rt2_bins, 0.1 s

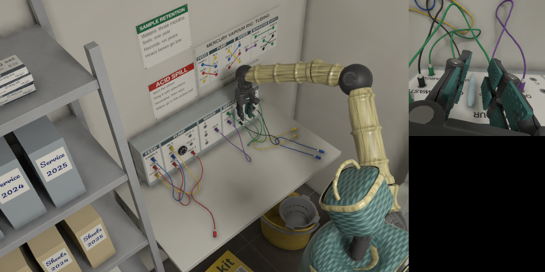R 856 -368 205, 3 -1 -100, 30 95 0, 26. Base. Camera -166 687 1539, 56 -44 -71, -67 -74 -7

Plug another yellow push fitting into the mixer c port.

0 124 121 126 129 128 114 195 128 128 128
